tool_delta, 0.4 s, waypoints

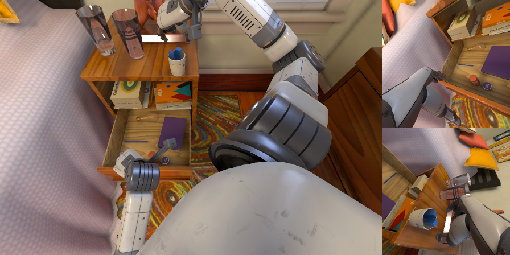R -48 295 499, 9 89 45, -98 1 18, 37, tips 15 11 125, 15 83 126, 6 43 72, -10 41 65, -22 40 58. L -174 539 159, 0 100 0, 77 0 -64, 96, tips 15 12 123, 21 -106 124, 4 -106 125, -13 -107 122, -28 -104 102. Head -50 60. Camera 799, 0 86 51, 100 0 0

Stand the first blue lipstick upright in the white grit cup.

R529467439500500500513t500492500i500509500m500500503r500499501l501500501 E500501
